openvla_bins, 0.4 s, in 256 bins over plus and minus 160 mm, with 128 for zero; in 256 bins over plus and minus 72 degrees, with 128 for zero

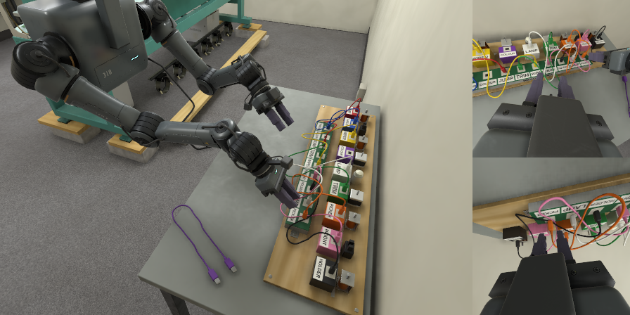R 161 121 785, 65 70 30, 38 -64 67, 24. L 161 -111 908, 58 81 -6, -73 48 -50, 33. Base. Camera 734, 0 -72 -69

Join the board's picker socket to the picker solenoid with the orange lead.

129 129 129 129 128 128 64 128 128 128 128 128 128 89 128 128 128
